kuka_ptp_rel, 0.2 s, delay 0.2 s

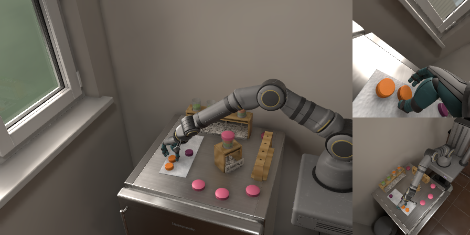R joints 6 56 16 69 -53 28 58, 672 11 28, 0 0 -100, 96 -30 0, 46, tips 12 10 104, 18 69 105, 3 69 105. Torso joints 573. Base. Camera 177 933 906, 37 -75 -55, -92 -39 -8

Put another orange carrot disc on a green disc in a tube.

PTP_REL {A1 -0.15, A2 -0.13, A3 -0.32, A4 0.49, A5 -0.19, A6 -0.37, A7 0.48}
GRIP(36.1)
SET_thumb({thumb_x -0.1, thumb_y 6.2, thumb_z 0.0})
SET_index({index_x -1.0, index_y -5.2, index_z 0.0})
SET_middle({middle_x 0.0, middle_y -5.1, middle_z 0.0})
